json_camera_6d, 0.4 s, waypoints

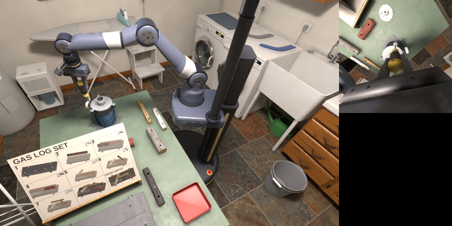R -440 -135 908, -5 67 74, -100 -9 2, 31. Base. Camera 1724, 5 -68 -74
{"arm": {"position": [-0.440, -0.135, 0.908], "rotation": [-0.082, 0.733, -0.676, -0.996, -0.091, 0.022], "gripper": 0.031}, "base": [0.000, 0.000, 0.000]}

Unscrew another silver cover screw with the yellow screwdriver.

{"arm": {"position": [-0.439, -0.134, 0.909], "rotation": [0.771, 0.488, -0.409, -0.636, 0.549, -0.543], "gripper": 0.022}, "base": [0.000, 0.000, 0.000]}
